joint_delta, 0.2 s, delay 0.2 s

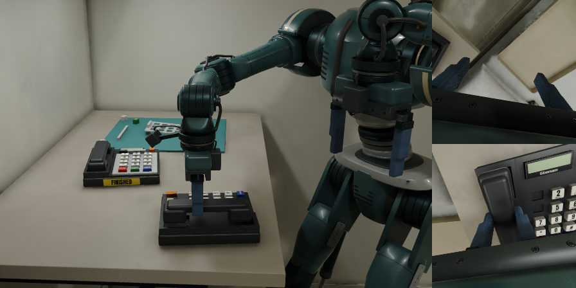R joints 77 -1 -77 57 -108 93 83, 539 30 75, 0 0 -100, -47 -88 0, 35. L joints 123 66 -109 112 106 -96 45, 398 309 238, 0 0 -100, 0 100 0, 110. Torso joints 412. Base. Camera 980 802 497, -50 -80 -32, -85 53 1

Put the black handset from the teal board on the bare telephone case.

R490501495501496491501465
